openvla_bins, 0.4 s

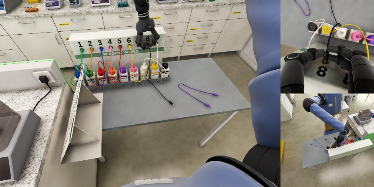R 53 -300 862, 19 67 72, -94 33 -6, 5, tips 0 -16 159, 15 10 160, -15 12 161. Base. Camera 1507, 0 -64 -77

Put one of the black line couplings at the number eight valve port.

128 128 132 128 128 128 0 128 128 128 128 128 128 128 128 128 128 128 128
